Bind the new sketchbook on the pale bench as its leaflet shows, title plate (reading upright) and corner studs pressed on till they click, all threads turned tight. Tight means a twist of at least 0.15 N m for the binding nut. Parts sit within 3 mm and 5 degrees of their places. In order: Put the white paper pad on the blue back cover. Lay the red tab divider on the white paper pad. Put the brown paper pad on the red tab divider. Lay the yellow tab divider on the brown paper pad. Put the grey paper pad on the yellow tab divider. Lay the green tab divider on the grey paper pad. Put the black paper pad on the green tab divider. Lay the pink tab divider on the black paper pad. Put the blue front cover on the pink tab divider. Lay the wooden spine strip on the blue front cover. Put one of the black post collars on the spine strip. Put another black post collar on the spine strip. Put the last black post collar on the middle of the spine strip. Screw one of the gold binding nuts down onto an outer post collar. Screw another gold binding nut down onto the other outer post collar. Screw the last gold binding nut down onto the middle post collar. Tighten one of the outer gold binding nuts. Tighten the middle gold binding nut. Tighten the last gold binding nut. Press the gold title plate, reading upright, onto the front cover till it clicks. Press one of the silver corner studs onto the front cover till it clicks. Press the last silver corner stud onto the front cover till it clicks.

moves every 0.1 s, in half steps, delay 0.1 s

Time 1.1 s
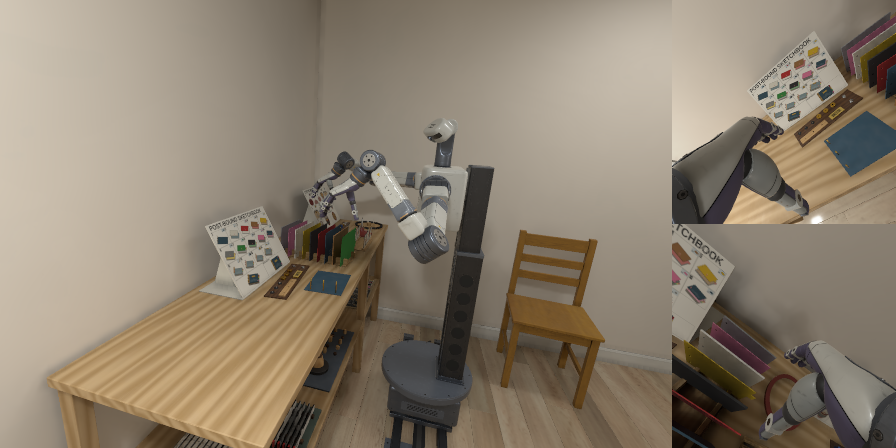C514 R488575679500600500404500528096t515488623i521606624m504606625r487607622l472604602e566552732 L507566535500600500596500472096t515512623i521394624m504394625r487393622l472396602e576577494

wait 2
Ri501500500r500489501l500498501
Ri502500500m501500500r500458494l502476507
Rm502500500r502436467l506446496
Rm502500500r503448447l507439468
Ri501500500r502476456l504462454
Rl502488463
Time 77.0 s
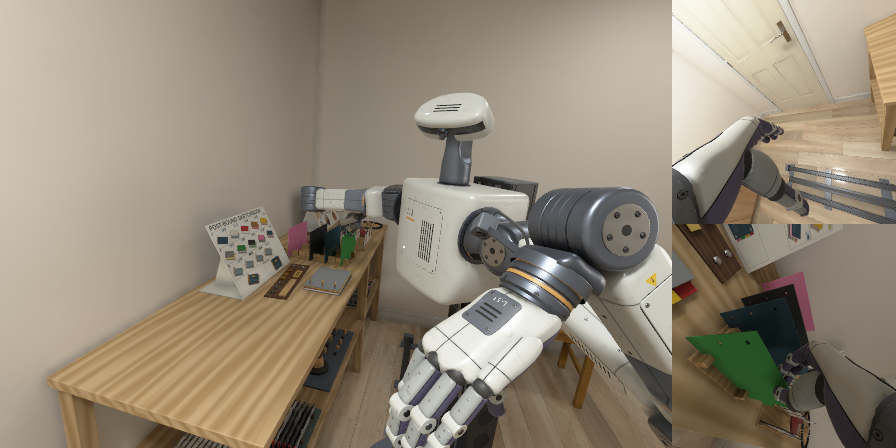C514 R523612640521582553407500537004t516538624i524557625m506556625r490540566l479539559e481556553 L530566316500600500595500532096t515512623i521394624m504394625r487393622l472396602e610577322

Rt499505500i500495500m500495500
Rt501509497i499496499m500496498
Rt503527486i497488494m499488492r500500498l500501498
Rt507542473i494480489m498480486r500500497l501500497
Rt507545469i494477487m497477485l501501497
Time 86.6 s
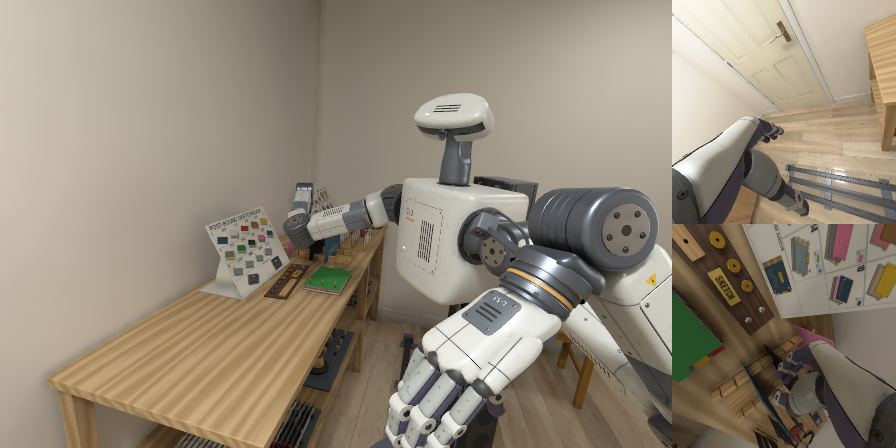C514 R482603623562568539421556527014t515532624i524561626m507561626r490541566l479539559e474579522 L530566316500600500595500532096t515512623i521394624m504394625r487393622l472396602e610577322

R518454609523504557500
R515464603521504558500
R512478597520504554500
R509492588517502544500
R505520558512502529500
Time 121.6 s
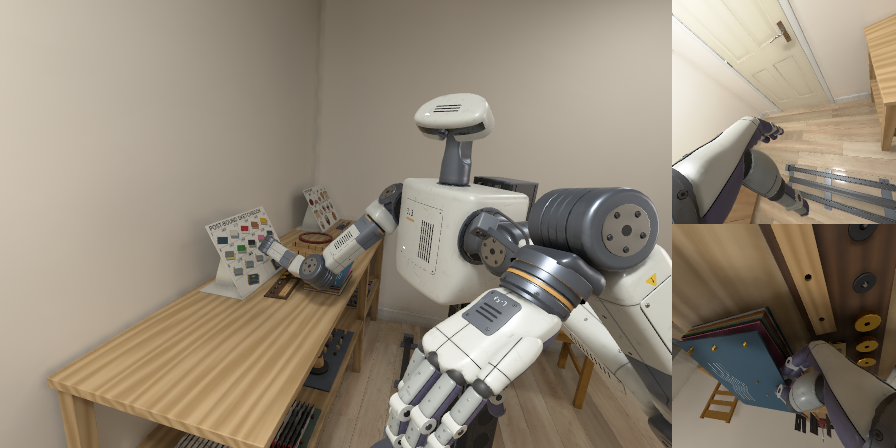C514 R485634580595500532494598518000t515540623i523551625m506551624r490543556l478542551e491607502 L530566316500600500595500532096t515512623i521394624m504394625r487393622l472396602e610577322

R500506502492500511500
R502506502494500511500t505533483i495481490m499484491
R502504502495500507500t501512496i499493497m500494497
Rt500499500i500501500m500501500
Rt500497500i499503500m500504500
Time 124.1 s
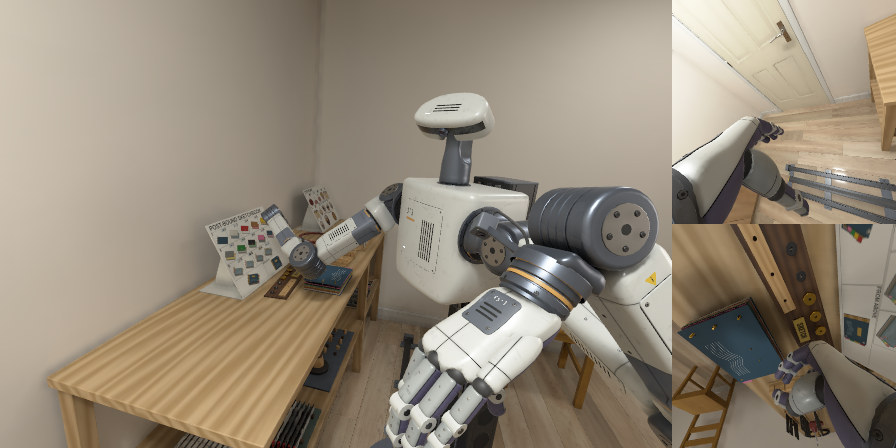C514 R478613582590527533466593516013t515533624i524561625m507561625r490540566l479539559e483597501 L530566316500600500595500532096t515512623i521394624m504394625r487393622l472396602e610577322

R513406450495498509500e477458457
R512422458497500507500e475450457
R509440468499500504500e481458466
R504468483498500502500
hold
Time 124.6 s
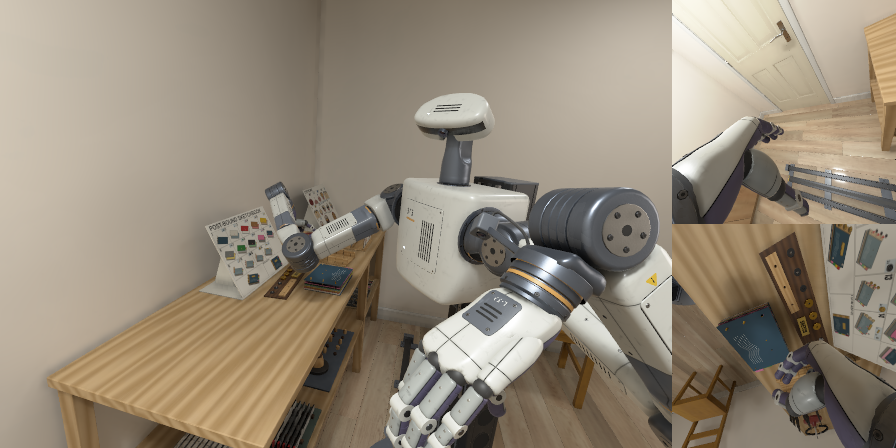C514 R481593571588534533460591513013t515533624i524561625m507561625r490540566l479539559e477587490 L530566316500600500595500532096t515512623i521394624m504394625r487393622l472396602e610577322

R500500502
hold
hold
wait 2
Li499500500m500507500r500502500
Li497500500m500533494r500520501l501508504
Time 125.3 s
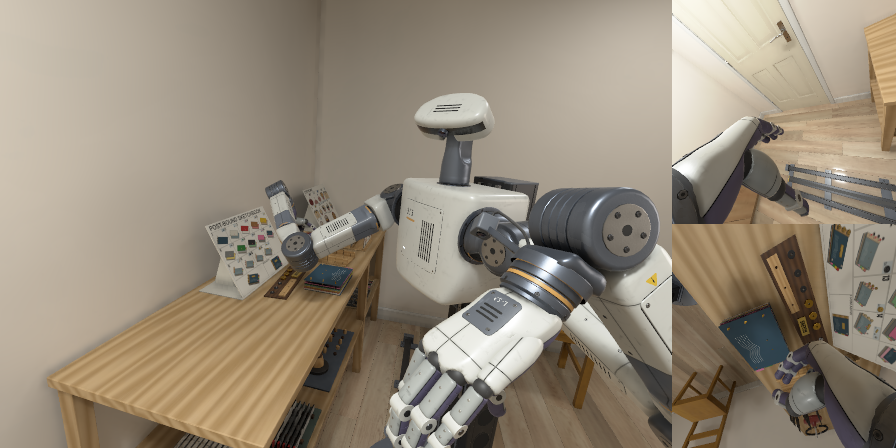C514 R481593571588534533460591512013t515533624i524561625m507561625r490540566l479539559e477586489 L530566316500600500595500532096t515512623i521394624m504394625r487393622l472396602e610577322

Li495500500m501556473r501552487l503537506
Li495500500m502551457r502563458l507561486
Lm502528460r502543447l506554460
Lm501508478r502515460l505528455
Lm501503491r501501486l501504473
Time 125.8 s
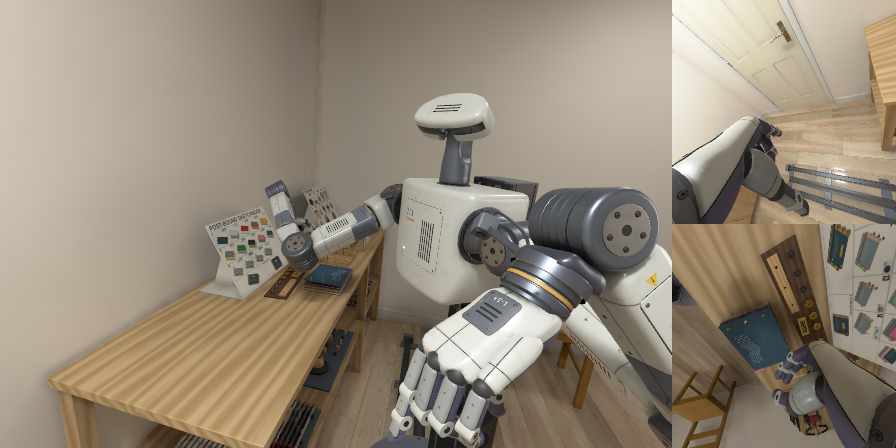C514 R481593571588534533460591512013t515533624i524561625m507561625r490540566l479539559e477586489 L530566316500600500595500532072t515512623i516395624m506455586r489459584l478457590e610577322

Lm500501494r500500498l500500491
Lm500500496r500500498
Ll500500498
L500496500t500492502i500514502r500500497l500499497
L500486500t500488501i500517498
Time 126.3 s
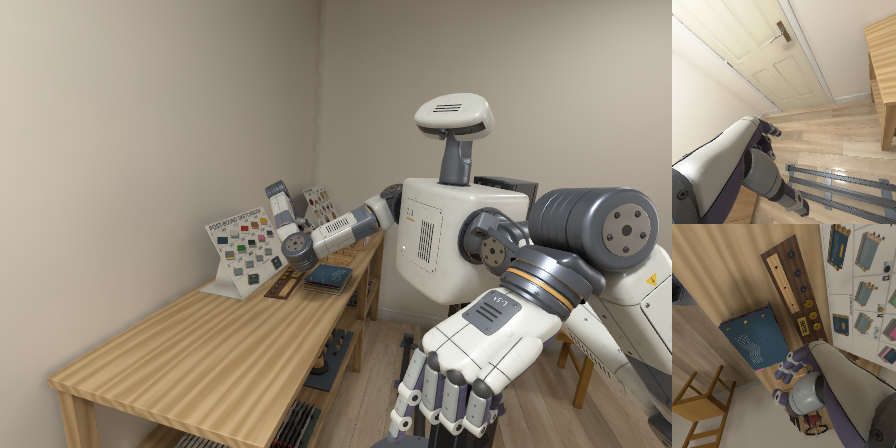C514 R481593571588534533460591512013t515533624i524561625m507561625r490540566l479539559e477586489 L530566316500600500595500532072t515512623i515395624m506456574r490460568l479462563e610577322

L500478500t500489501i500515496
Lt500490498i500513485
L500494500t500490493i501512485
Lt500488486i501511488
Lt501489484i501503495
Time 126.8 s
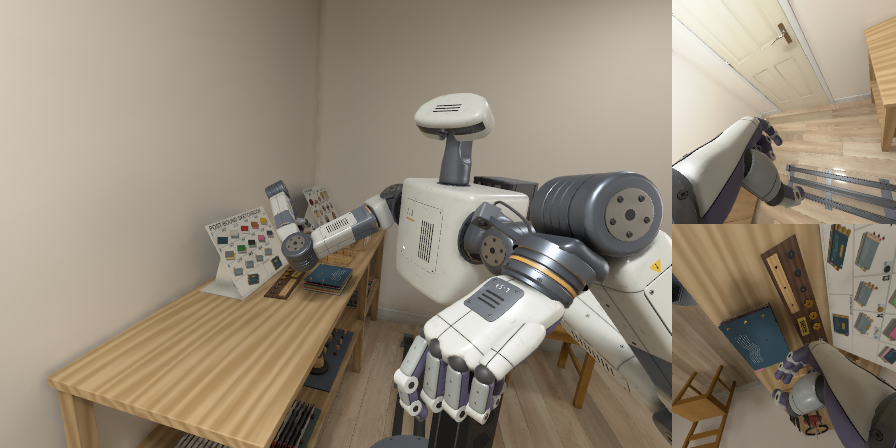C514 R481593571588534533460591512013t515533624i524561625m507561625r490540566l479539559e477586489 L530563316500600500595500532042t515495623i515421612m506456574r490460566l479461560e609574321

Lt501489488i501503499
Lt499495500i501507499m500500499r500499499l500500499
Lt499500500i500503500m500500499
R500492500e500490500 L500492500t500494498i500504499e502492500
R500478500e500476500 L500478500t502482491i502512495m500500498r500500498l501500498e502478500
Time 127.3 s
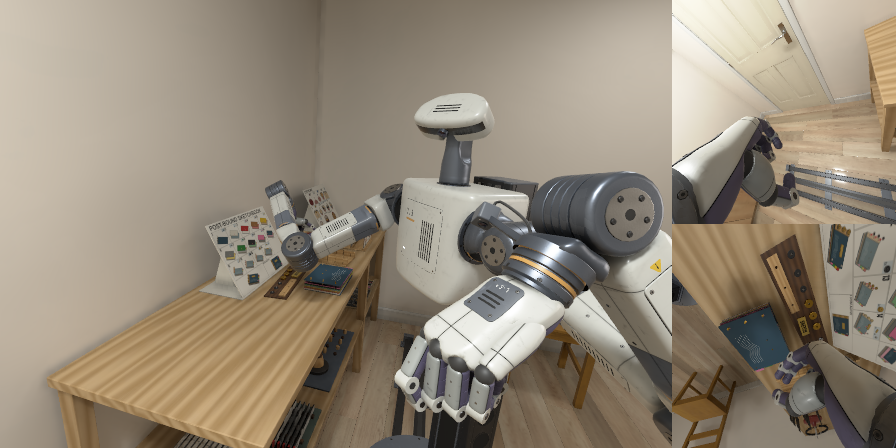C514 R481593571588534533460591512013t515533624i524561625m507561625r490540566l479539559e477586489 L530563316500600500595500532024t516482610i517430607m506456574r490460566l478461559e609574321

R500460500e500460500 L500460500t501499498i500498501m500500501r500500501l501500500e500460500
R500448500e498452500 L500448500t500503500i499495502e500450498
R500442500e496448501 L500442500e499442496
R500448500e498452500 L500448500e500448498
R500454500e500454500 L500454500e500456500
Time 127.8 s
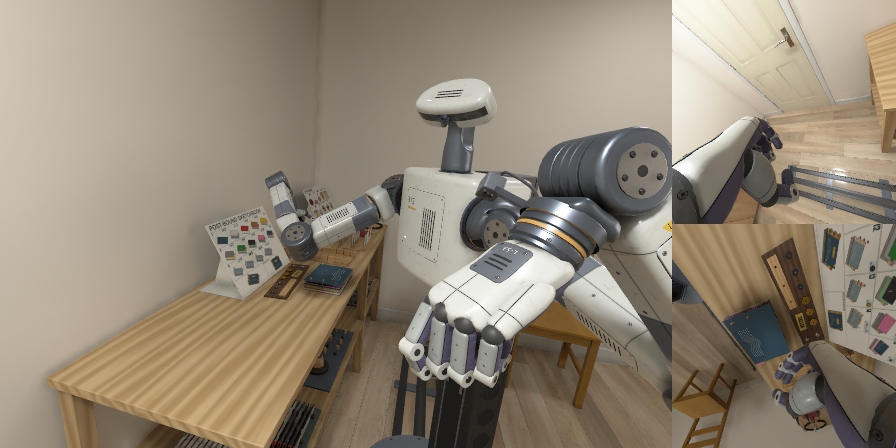C514 R481583571588535533460591512013t515533624i524561625m507561625r490540566l479539559e476577489 L530553316500600500595500532021t516478606i517428608m506456574r490460566l479461559e609564320

R500456500e500454500 L500456500e500456502
R500454500e500454500 L500454500e500454500
R500458500e500456500 L500458500e500458500
R500456500e500456500 L500456500e500458500
R500460500e502458500 L500462500e500462502
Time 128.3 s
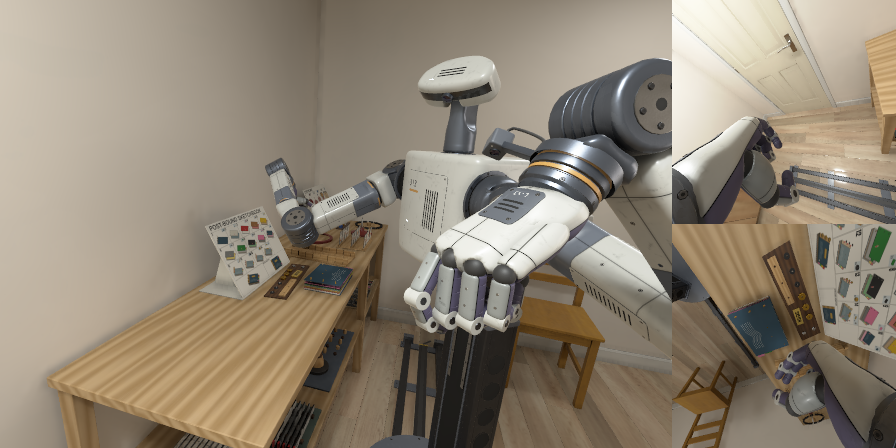C514 R481571571588535533460591512013t515533624i524561625m507561625r490540566l479539559e476565490 L530541316500600500595500532022t516479606i517428608m506456575r490460566l479461559e609552320

R500470500e504464497 L500470500e501468504
R500486500e504480497 L500486500
hold
L500500500
hold
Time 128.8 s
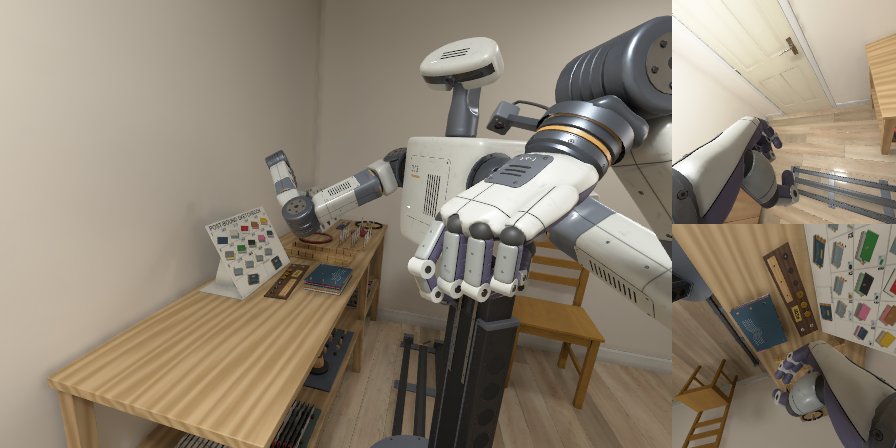C514 R481566571588535533460591512013t515533624i524561625m507561625r490540566l479539559e477559489 L530536316500600500595500531022t516479606i517428608m506456575r490460566l479461559e610547321

hold
hold
B499499499
B497495497
R500500500 B493490493
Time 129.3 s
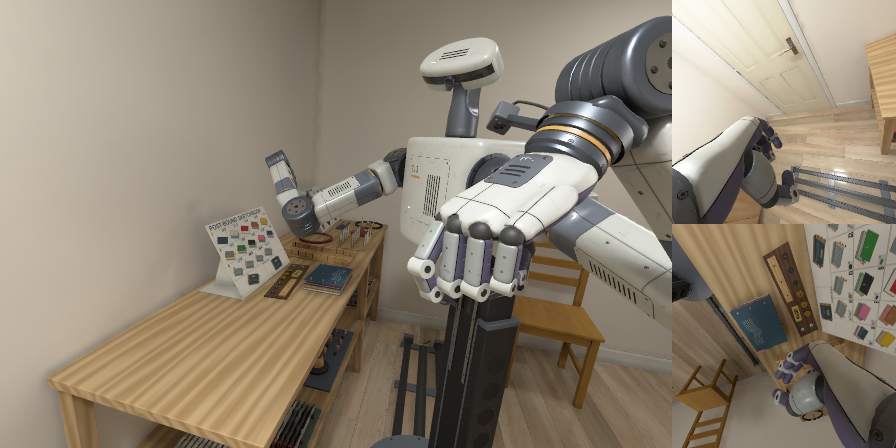C514 R481565572588534533460591513013t515533624i524561625m507561625r490540566l479539559e477559489 L530536316500600500595500531022t516479606i517428608m506456575r490460566l479461559e610547321

B489485490
B486479486
B483473483
B479469480
B477464477
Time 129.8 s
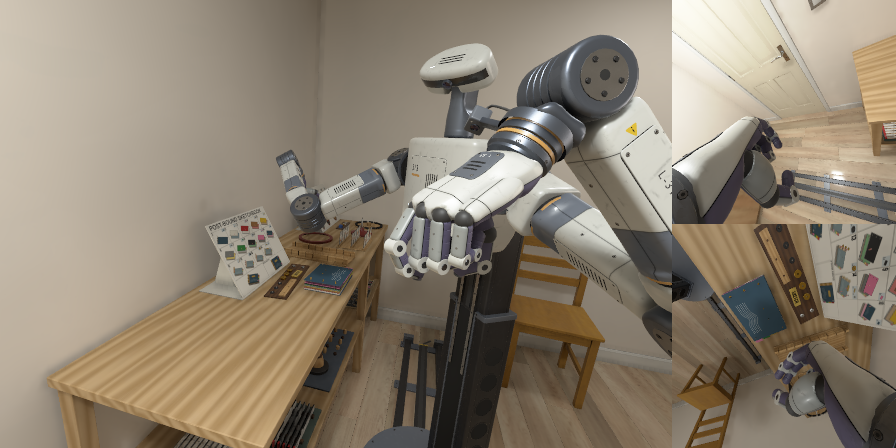C514 R490565588589534529460591514013t515533624i524561625m507561625r490540566l479539559e481559504 L527536331500600500596500527022t516479606i517428608m506456575r490460566l479461559e607546330

B475458473
B472453470
B471450469
B471445467
B471441465
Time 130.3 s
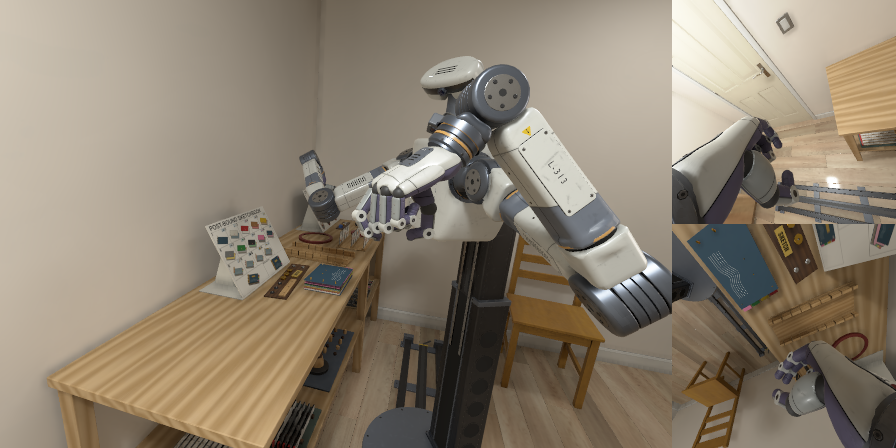C514 R511565624592534519462591518013t515533624i524561625m507561625r490540566l479539559e493559540 L521536365500600500599500517022t516479606i517428608m506456575r490460566l479461559e601546354

B471438463
B471434462
B472432461
B473429460
B475428460
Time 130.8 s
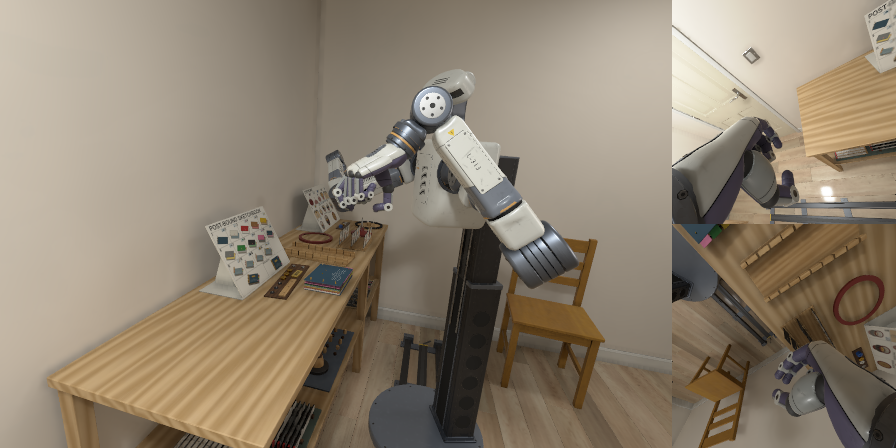C514 R540565670594535506465591523013t515533624i524561625m507561625r490540566l479539559e510559588 L514536412500600500600500503022t516479606i517428608m506456575r490460566l479461559e592546389

B478427460
B480428461
B482429461
B485431462
B488433463
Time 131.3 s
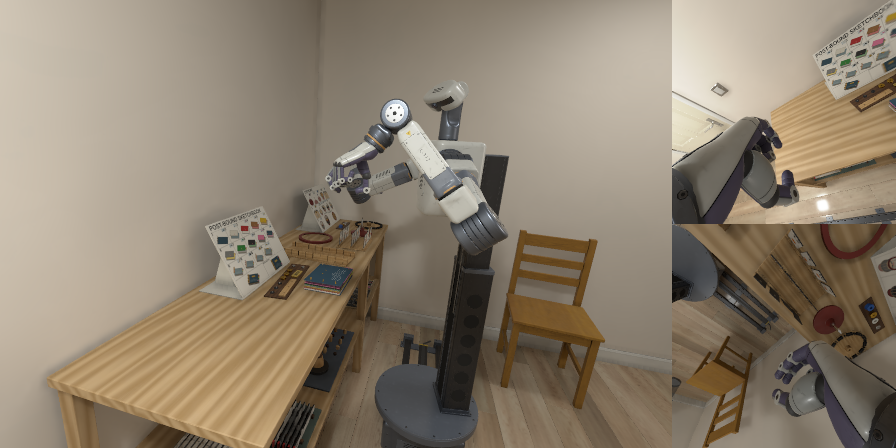C514 R572565717594535493469591528013t515533624i524561625m507561625r490540566l479539559e531559639 L509535465500600500599500489022t516479606i517428608m506456575r490460566l479461559e583546431

B490436466
B492439467
B494444470
B496449472
B497453475
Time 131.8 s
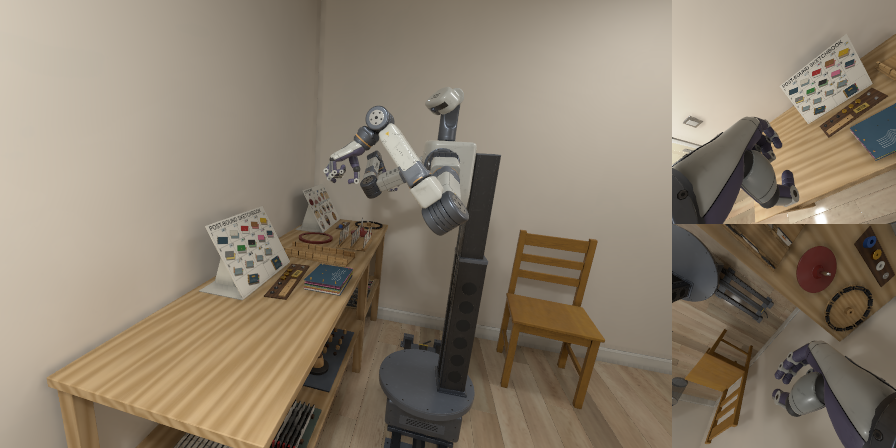C514 R599566753592535481472591532013t515533624i524561625m507561625r490540566l479539559e550559681 L506535510500600500597500477022t516479606i517428608m506456575r490460566l479461559e576546468

B498459478
B499465481
B500470483
B500477487
B500483491
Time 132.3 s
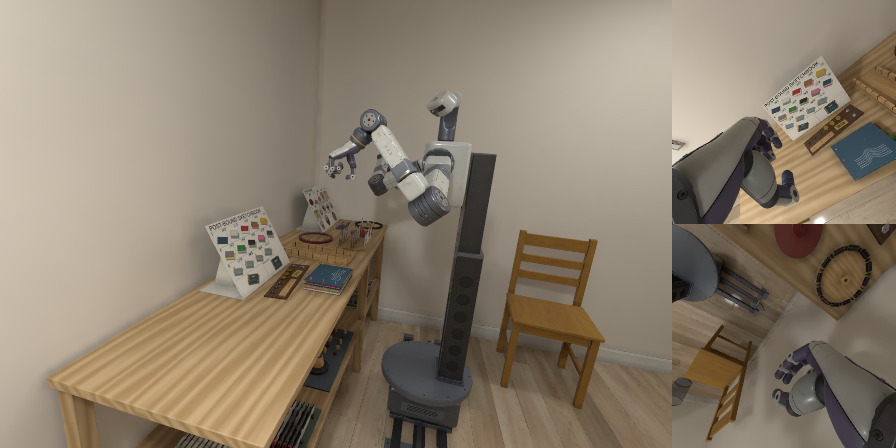C514 R616566773590535475475591534013t515533624i524561625m507561625r490540566l479539559e563559707 L505535538500600500595500470022t516479606i517428608m506456575r490460566l479461559e572546493

B501490494
hold
hold
hold
hold
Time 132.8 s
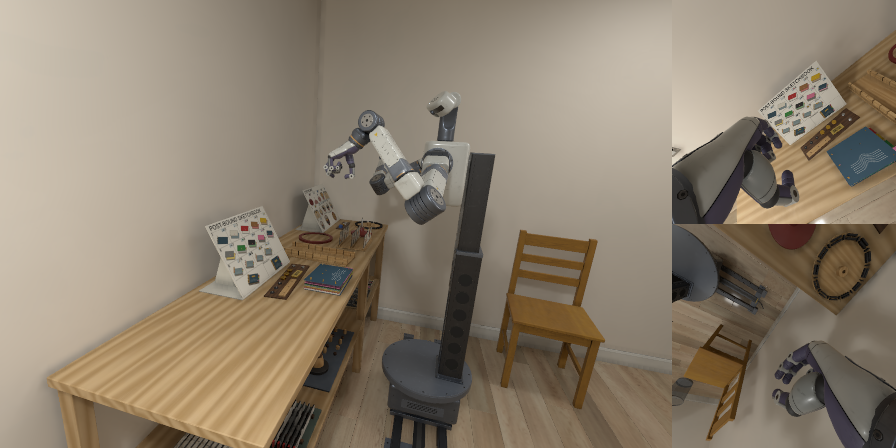C514 R619565776590534473475591534013t515533624i524561625m507561625r490540566l479539559e566559713 L505536543500600500595500468022t516479606i517428608m506456575r490460566l479461559e571546498

hold
hold
hold
hold
hold
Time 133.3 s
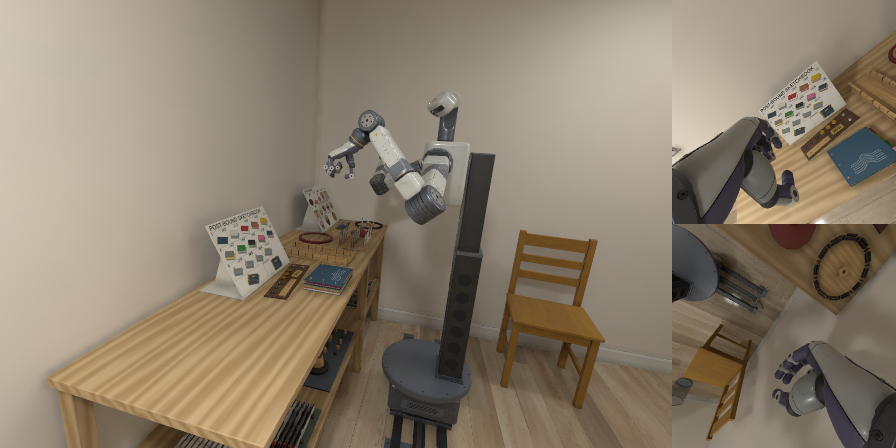C514 R619566776590534473475591534013t515533624i524561625m507561625r490540566l479539559e566559713 L505535543500600500595500468022t516479606i517428608m506456575r490460566l479461559e571546498

hold
hold
L484526504500498500500
L469558509
L453590511500496500500
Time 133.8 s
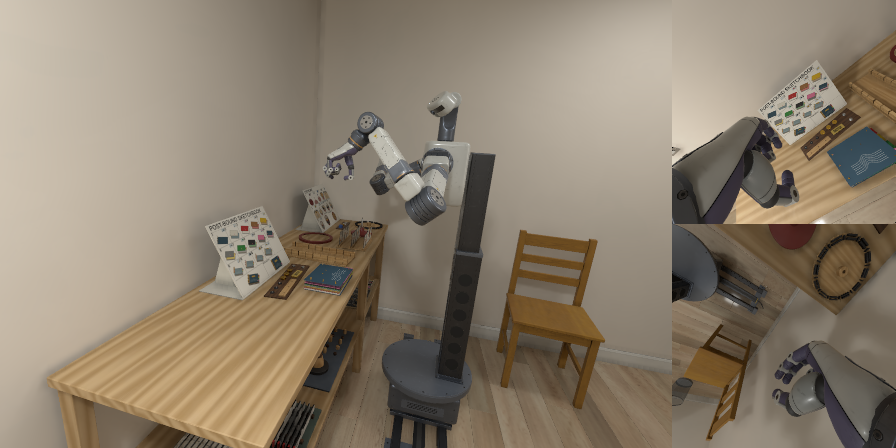C514 R619565776590535473475591534013t515533624i524561625m507561625r490540566l479539559e566559713 L503538543500600500595500469022t516479606i517428608m506456575r490460566l479461559e571547499

L443608512500494500500
L438618515500494500500
L438620517500494502500
L442620515500494502500
L443620514500494502500
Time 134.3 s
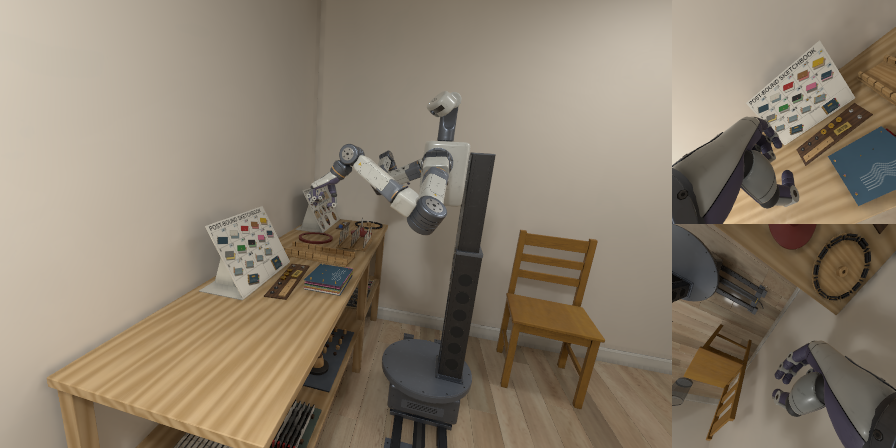C514 R619565776590534473475591534013t515533624i524561625m507561625r490540566l479539559e566559713 L489565547501600500596500473022t516479606i517428608m506456575r490460566l479461559e574555501

L443622514
L443622514500496502500
L445622514500494502500
L445622514500494502500
L447624514498494502500
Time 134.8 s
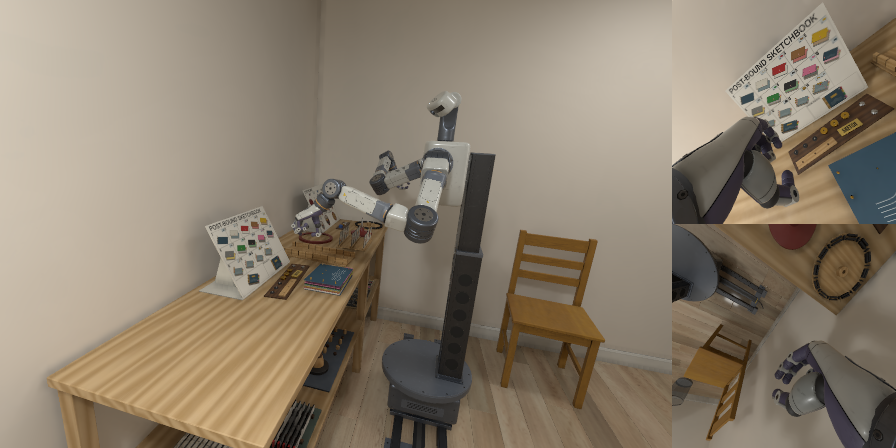C514 R619565776590534474475591534013t515533624i524561625m507561625r490540566l479539559e566559713 L476595550501600500597500477022t516479606i517428608m506456575r490460566l479461559e571564507

L447624514
L449624514500496500500
L451622511500494500500
L459600510
L469576509
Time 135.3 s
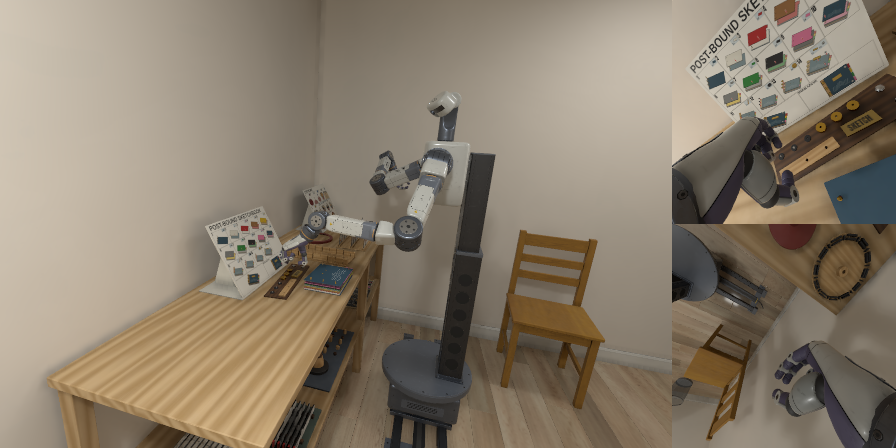C514 R619565776590534474475591534013t515533624i524561625m507561625r490540566l479539559e566559713 L464625553501600500598499481022t516479606i517428608m506456575r490460566l479461559e565576520

L482540505
L494516501500498502500
hold
hold
hold
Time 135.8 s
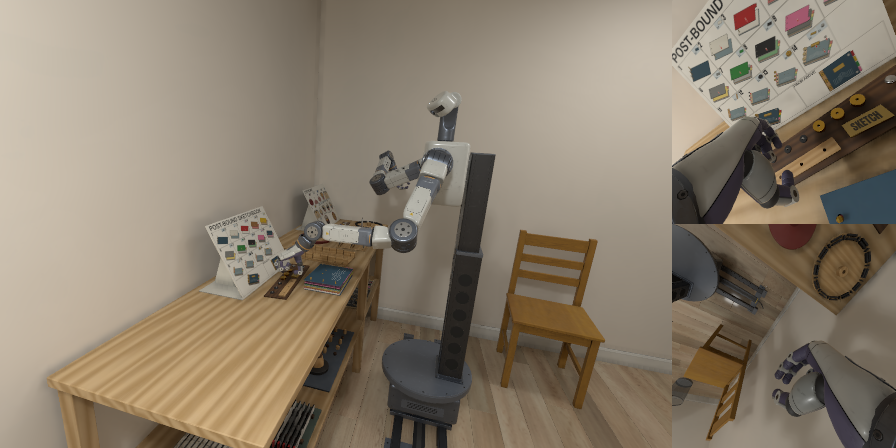C514 R619565776590534473475591534013t515533624i524561625m507561625r490540566l479539559e566559713 L461633554500600500598500482022t516479606i517428608m506456575r490460566l479461559e563579526

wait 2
L498526502
L498552502
L499570504
L496562503
L498550502
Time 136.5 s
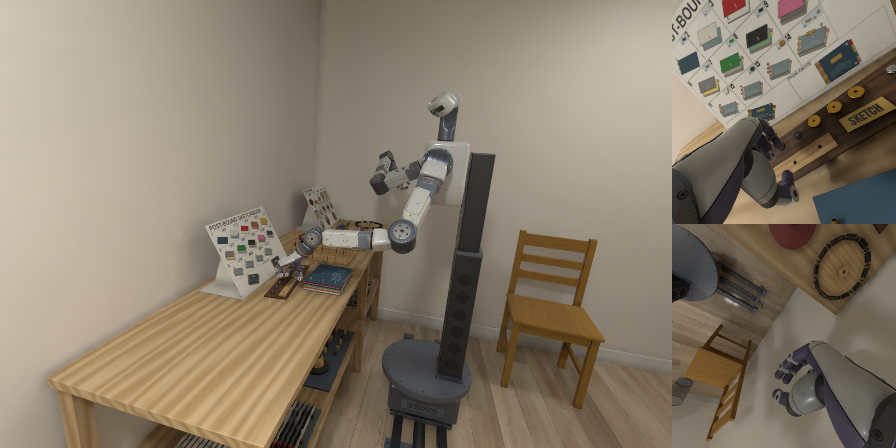C514 R619565776590534473475591534013t515533624i524561625m507561625r490540566l479539559e566559713 L460641554500600500598500482022t516479606i517428608m506456575r490460566l479461559e563582529

L498536500
L500520500
hold
hold
hold
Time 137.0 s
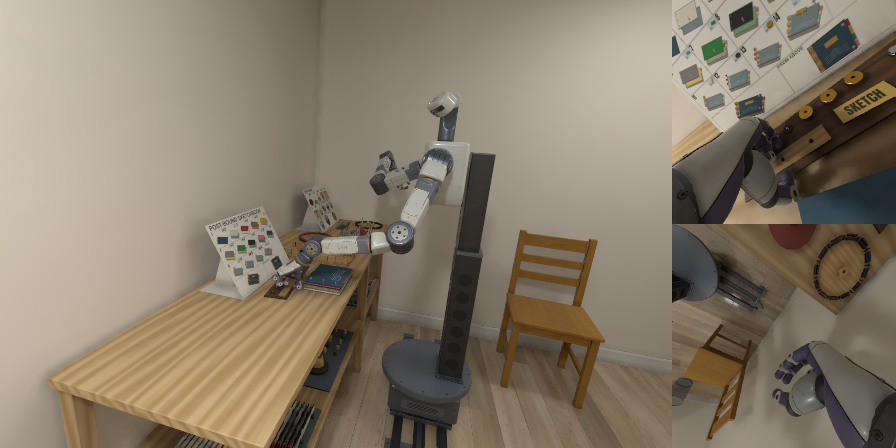C514 R619565776590534473475591534013t515533624i524561625m507561625r490540566l479539559e566559713 L460649555500600500598500482022t516479606i517428607m506456575r490460566l479461559e562583532

hold
hold
Lt501495500i501505500
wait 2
Lt500498500i500505500
hold
Lt500498500i500504500
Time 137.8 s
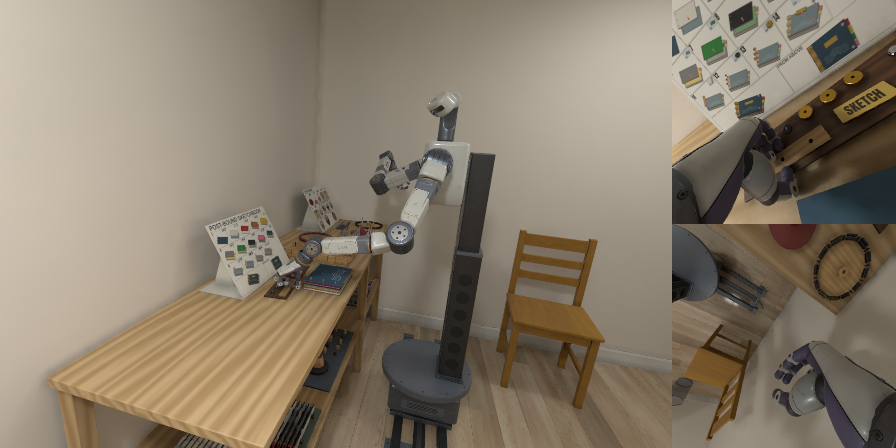C514 R619565776590534473475591534013t515533624i524561625m507561625r490540566l479539559e566559713 L460649555500600500598500482014t517474606i517432607m506456575r490460566l479461559e562583532

Lt500497500i500504500
Lt501500500i500502500
Lt500500499m500500499r500500499
Lt500498499i500503499m500500497r500500497l500500498
L500500500
